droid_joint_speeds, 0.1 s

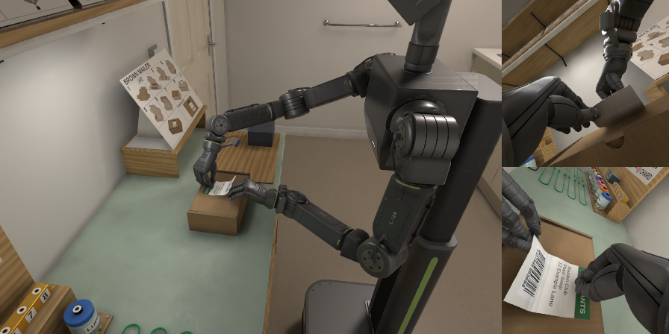R joints 59 16 -62 60 80 -60 -31, 597 -14 939, -12 6 -99, 46 89 0, 0, tips 12 35 104, 18 42 106, 3 40 104, -10 41 102, -24 44 92. L joints 1 11 -42 96 -99 -41 113, 517 29 955, 89 -14 -43, -44 -10 -89, 0, tips 25 -40 104, 17 -38 104, 4 -36 104, -10 -38 102, -23 -40 92. Torso joints 819. Base. Camera 346 826 1599, 11 -82 -56, -99 -13 -1

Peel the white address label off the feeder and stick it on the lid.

[-0.09, 0.14, -0.03, 0.36, -0.11, 0.02, 0.24, 0.99, 0.011, 0.049, -0.019, 0.000, -0.030, -0.010, 0.001, -0.020, -0.011, 0.000, 0.000, 0.000, 0.000, 0.000, 0.000, 0.00, 0.00, 0.00, 0.00, 0.00, 0.00, 0.00, 1.00, 0.004, -0.017, -0.001, 0.004, 0.016, -0.003, 0.000, 0.000, 0.000, 0.000, 0.000, 0.000, 0.000, 0.000, 0.000, -0.001, 0.000, 0.000, 0.00]
